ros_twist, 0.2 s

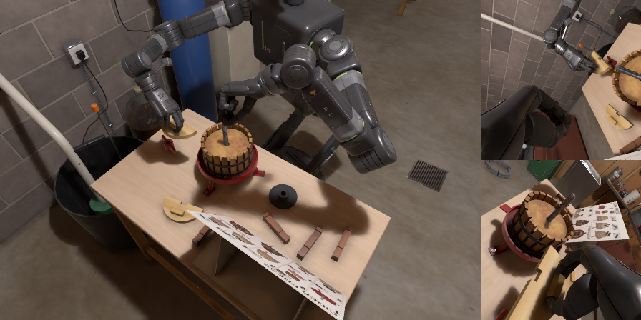R 506 -25 201, 11 3 -99, -27 96 0, 40, tips 15 19 124, 23 73 125, 7 73 125, -10 42 56, -22 42 51. L 442 260 403, 50 4 -87, -31 94 -13, 0, tips 15 -43 123, 24 -50 125, 6 -51 125, -10 -41 60, -21 -40 54. Base. Camera 730 750 949, -34 -53 -78, -82 57 -3

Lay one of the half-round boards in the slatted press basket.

right_twist: {linear: {x: 0.069, y: 0.193, z: 0.131}, angular: {x: -0.05, y: 0.00, z: 0.08}}
right_gripper: {position: 0.025}
right_thumb: {thumb_x: 0.000, thumb_y: 0.000, thumb_z: 0.000}
right_index: {index_x: 0.000, index_y: 0.000, index_z: 0.000}
right_middle: {middle_x: 0.000, middle_y: 0.000, middle_z: 0.000}
right_ring: {ring_x: 0.000, ring_y: 0.000, ring_z: 0.000}
right_little: {little_x: 0.000, little_y: 0.000, little_z: 0.000}
left_twist: {linear: {x: -0.001, y: 0.002, z: 0.000}, angular: {x: 0.00, y: 0.00, z: 0.00}}
left_gripper: {position: 0.000}
left_thumb: {thumb_x: 0.000, thumb_y: 0.000, thumb_z: 0.000}
left_index: {index_x: 0.000, index_y: 0.000, index_z: 0.000}
left_middle: {middle_x: 0.000, middle_y: 0.000, middle_z: 0.000}
left_ring: {ring_x: 0.000, ring_y: 0.000, ring_z: 0.000}
left_little: {little_x: 0.000, little_y: 0.000, little_z: 0.000}
cmd_vel: {linear: {x: 0.000, y: 0.000}, angular: {z: 0.00}}
